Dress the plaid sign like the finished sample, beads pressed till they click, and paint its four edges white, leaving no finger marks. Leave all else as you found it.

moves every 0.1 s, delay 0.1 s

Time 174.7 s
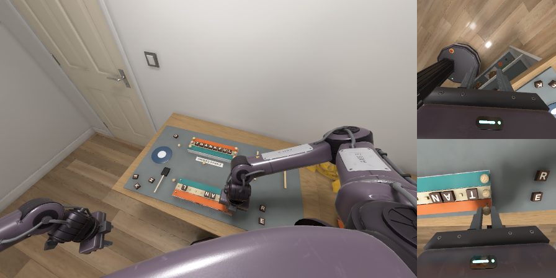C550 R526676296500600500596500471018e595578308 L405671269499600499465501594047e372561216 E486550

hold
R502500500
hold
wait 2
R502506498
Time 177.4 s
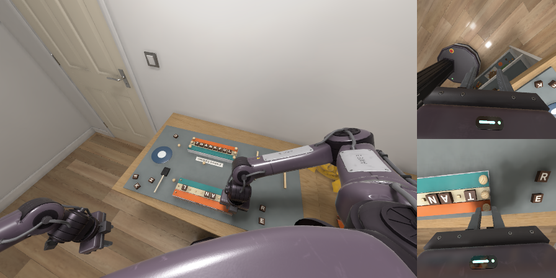C550 R527678296500600500596500471024e595579307 L405671269499600499465501594047e372561216 E486550

hold
hold
hold
hold
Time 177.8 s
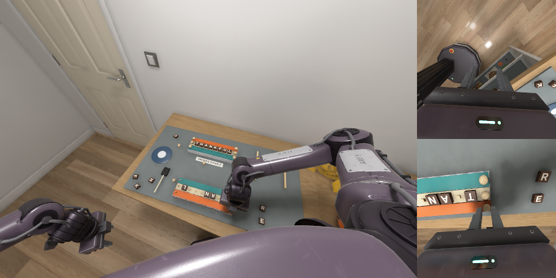C550 R527678296500600500596500471020e595579307 L405671269499600499465501594047e372561216 E486550

R501500499
R501505499
R501509499
R501509499
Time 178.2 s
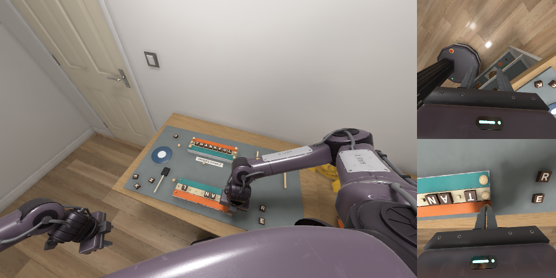C550 R527679296500600500596500471003e595580307 L405671269499600499465501594047e372561216 E486550

R502510499
R502511499500500500500
hold
hold
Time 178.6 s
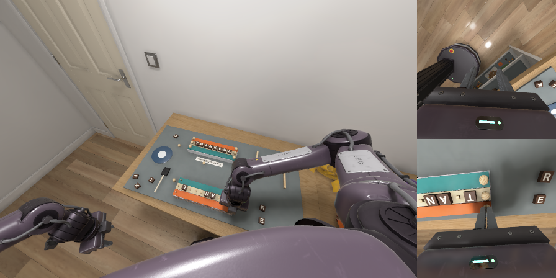C550 R527680297500600500596500471003e595580308 L405671269499600499465501594047e372562217 E486550

hold
R502500499 L504501511502511499491
R503488500 L507503523504523498500
R505473504500502500500 L510505534507535498500
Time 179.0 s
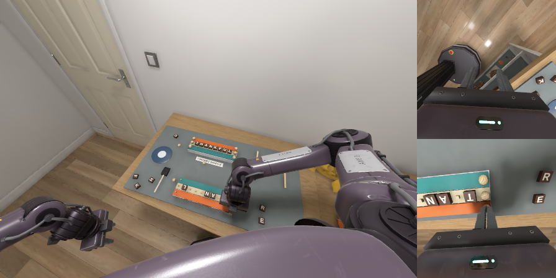C550 R527679296500600500596500471003e595580307 L406672272501600501477499597047e372562218 E486550

R511464509500506500540 L512507542510544499500
R524472521500513500540e524475490 L514508546512548500500
R536485533500519500540 L514508547513549502500
R542491539500522500540 L514508548514549504500
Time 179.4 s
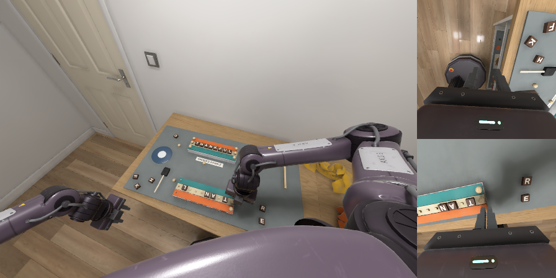C550 R535667303500600500591500458003e602573305 L411675291507599514541485590038e373567226 E486550

R543492541500523500540 L514508548514549505500e506508529
R543492541500523500500 L513508548515549507500e507506530
R541492539500523500500 L512508547516548509500
R536492535501520500500 L512508546517547510500
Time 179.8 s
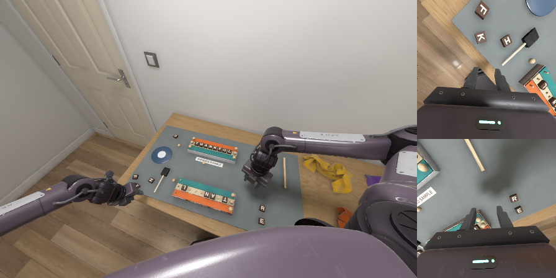C550 R553664321500600499571500429046e613565294 L417679312514595527592478533038e375570238 E486550

R529494528501516500500 L512508545517545511500
R517497515500509500500 L511508541517541512500
R506499504500503499500 L510508535515534511500
L505507520509520507500
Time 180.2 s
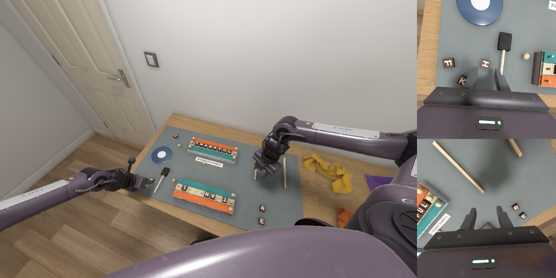C550 R563662331500600500555500417046e617562290 L422683332520590539594494466038e379574250 E486550

L501505506504508502500
L499503499
hold
hold
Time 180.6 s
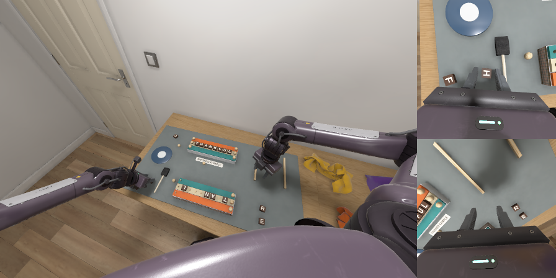C550 R563662331500600500555500417046e617562290 L423686335522588542589500454038e382576254 E486550

hold
hold
hold
hold
R499499498
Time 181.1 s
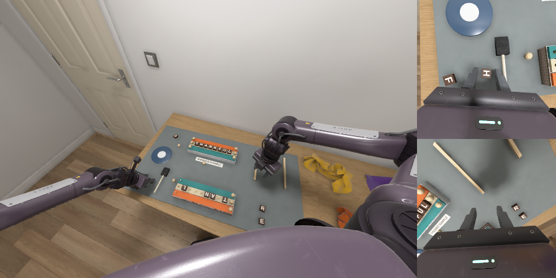C550 R563662331500600500555500417046e617562290 L423686335522588542589500454038e382576253 E486550

L499499499
hold
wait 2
R500499499
hold
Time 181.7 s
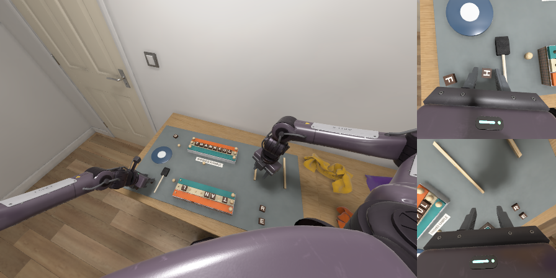C550 R563662331500600500555500417046e617562290 L423686336522588542589500455038e382576253 E486550

hold
L501507498
L501514498
L501514498500501501500
L500510499
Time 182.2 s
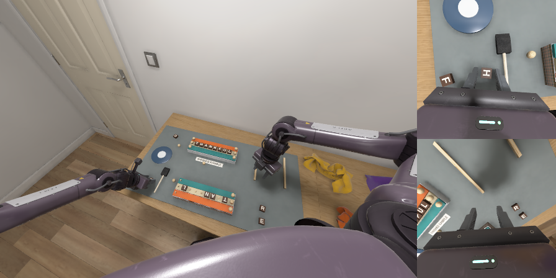C550 R563662331500600500555500417046e617562290 L423690335522588542589500454038e383578254 E486550

L499505499500500500500
hold
hold
L500500499500500500462
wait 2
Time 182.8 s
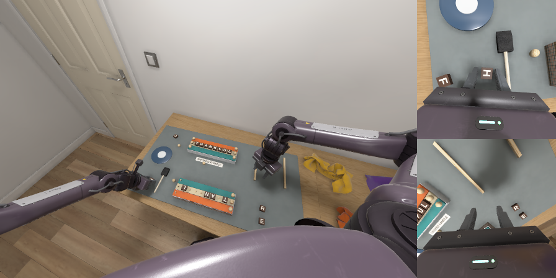C550 R563662331500600500555500417046e617562290 L423692335521588542589500454038e384579255 E486550

hold
hold
hold
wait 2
L500491499
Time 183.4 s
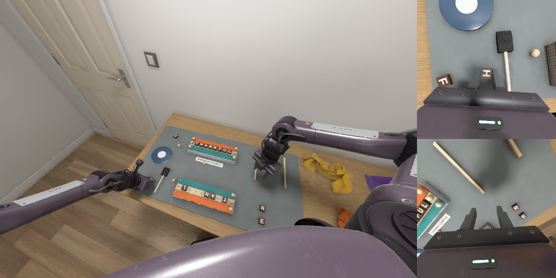C550 R563662331500600500555500417046e617562290 L423692335521588541589500454025e384579255 E486550

L502482498500501500500e496489501
L513476495499506501500
L528476490498512503500
L547480486497519504500
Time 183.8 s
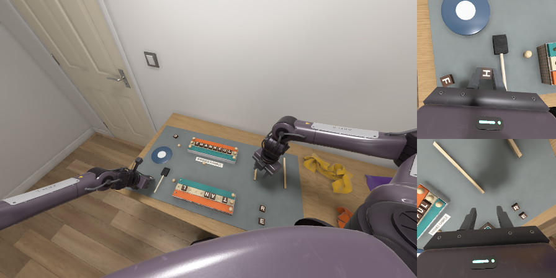C550 R563662331500600500555500417046e617562290 L425685335522589540587500450025e382575255 E486550

L560485482496525504500
L565488480496528504500
L566490479497529503500
L565493479497529501500
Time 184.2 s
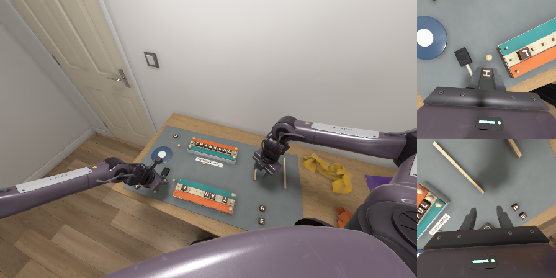C550 R563662331500600500555500417046e617562290 L449678328529592527564502423025e386572263 E486550

L565496479497529500500
L566497479498529499500e537501534
L566497479499528497500e541501532
L565497479499528495500
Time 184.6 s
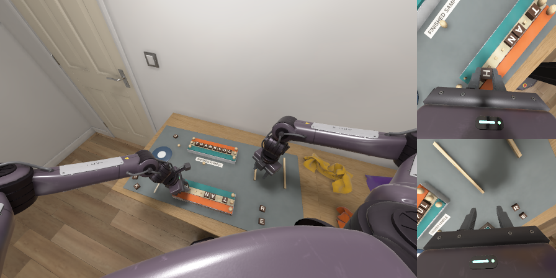C550 R563662331500600500555500417046e617562290 L479676319536593508524499403025e400572278 E486550

L564498479500528494500
L558500480501525494500
L549501484501521494500
L528504490501513496500
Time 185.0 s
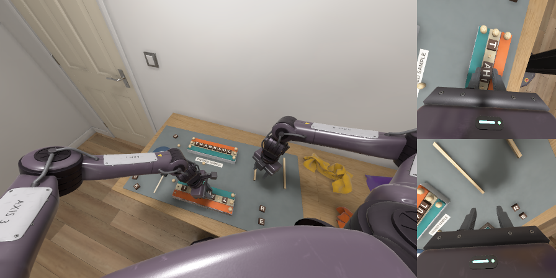C550 R563662331500600500555500417046e616562290 L506676310543590491483499401025e418574288 E486550

L510506496
hold
L498500499500500500500
hold
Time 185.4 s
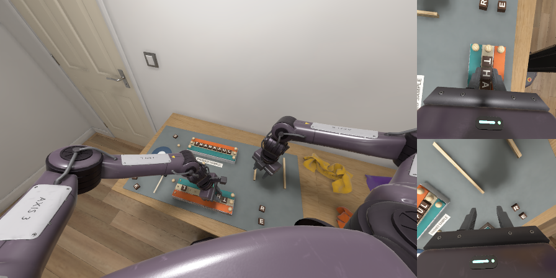C550 R563662331500600500555500417046e616562290 L514678307545589487472500404025e425576289 E486550

L500500499
hold
hold
hold
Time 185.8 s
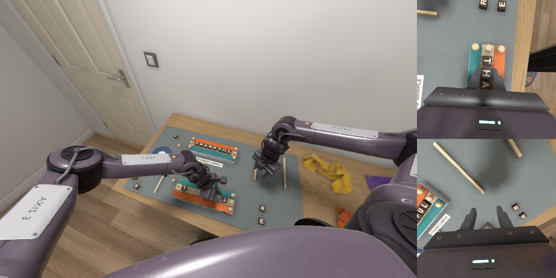C550 R563662331500600500555500417046e616562290 L514678308544589487471500404025e425576290 E486550

hold
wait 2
L498499499
hold
hold
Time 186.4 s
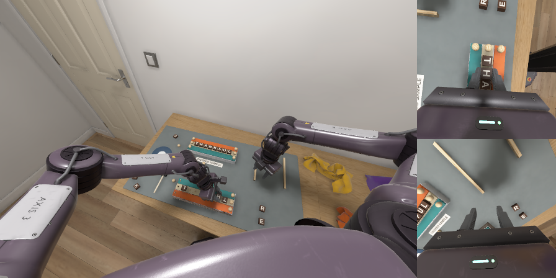C550 R563662331500600500555500417046e616562290 L514678308544589487472500404025e425576289 E486550

hold
L500500498
L501502498
L501504498
L500505498
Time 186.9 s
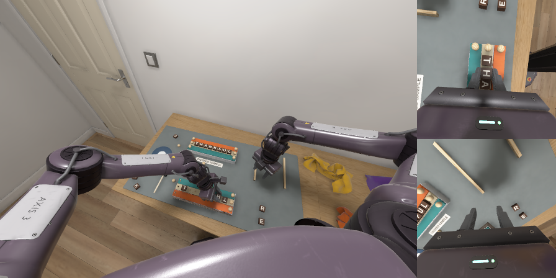C550 R563662331500600500555500417046e616562290 L514679307544589487471500404025e425577289 E486550

L499505499
L499505499
L499505498
L499505498
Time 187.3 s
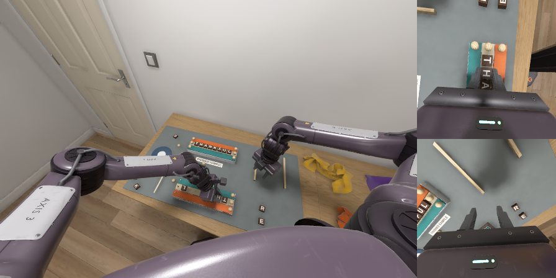C550 R563662331500600500555500417046e616562290 L514681307544589487471500404025e426578289 E486550

L499504499
hold
hold
L500500499500500500510
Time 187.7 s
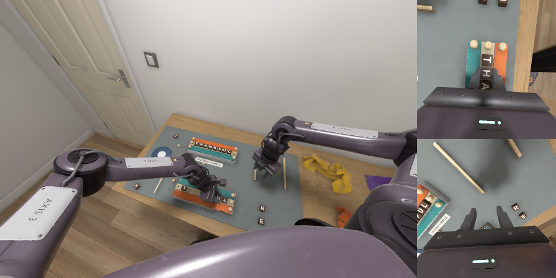C550 R563662331500600500555500417046e616562290 L514683307545588487471500404025e427579289 E486550

L500500499500500500506
hold
hold
hold
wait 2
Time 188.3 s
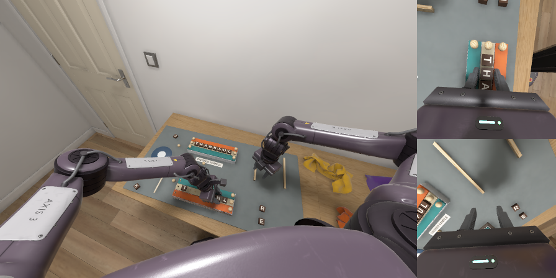C550 R563662331500600500555500417046e616562290 L514683307545589487471500404035e427579289 E486550

hold
L499499499
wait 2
L499488499
L497478499500499500500
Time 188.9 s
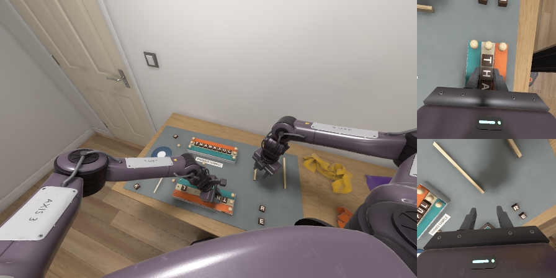C550 R563662331500600500555500417046e616562290 L514683307545589487471500404031e427579289 E486550

L485475501496491503500
L469479504492481506507
L451489508488470510500
L437500510485461512500
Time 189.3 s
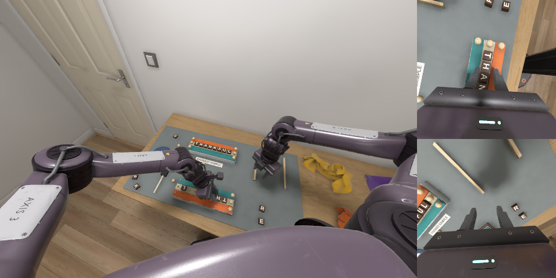C550 R563662331500600500555500417046e616562290 L507674309542590488486493401031e419574288 E486550

L432505510485456513500
L432506509486455513500
L432506510488455513500
L432507510489454512500
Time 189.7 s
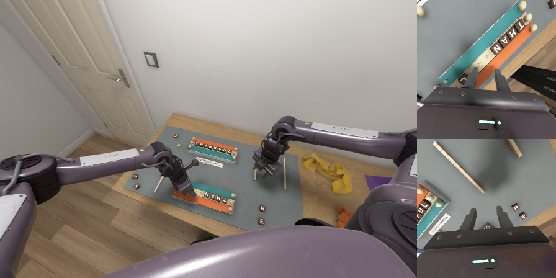C550 R563662331500600500555500417046e617562290 L479675314531595491550476417038e405573280 E486550

L432508511491454512500
L432509511492454511500
L432509511494453511500
L432509510495453511500
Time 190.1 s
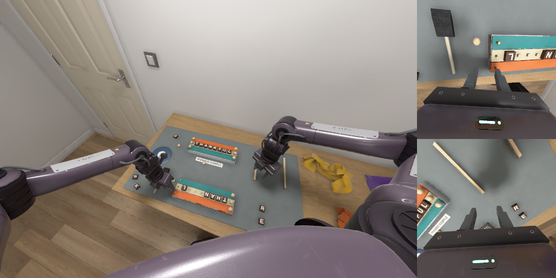C550 R563662331500600500555500417046e617562290 L449678319519598495595480474038e395574272 E486550

L432509510497453510500
L433509510499454509500
L439509510500458508500
L450509508500464507500
